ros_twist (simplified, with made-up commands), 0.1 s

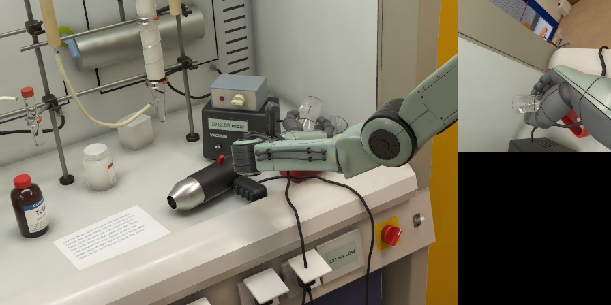R 521 471 118, 99 17 -3, 14 -91 -39, 45, tips 20 22 148, 27 86 150, 5 86 150, -16 80 145. Camera -995 192 901, 83 26 -48, 26 -96 -8

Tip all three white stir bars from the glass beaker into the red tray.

twist: {linear: {x: -0.004, y: 0.001, z: 0.001}, angular: {x: -0.04, y: -0.14, z: -0.01}}
gripper: {position: 0.030}
thumb: {thumb_x: 0.000, thumb_y: 0.000, thumb_z: 0.000}
index: {index_x: 0.000, index_y: 0.000, index_z: 0.000}
middle: {middle_x: 0.000, middle_y: 0.000, middle_z: 0.000}
ring: {ring_x: 0.000, ring_y: 0.000, ring_z: 0.000}
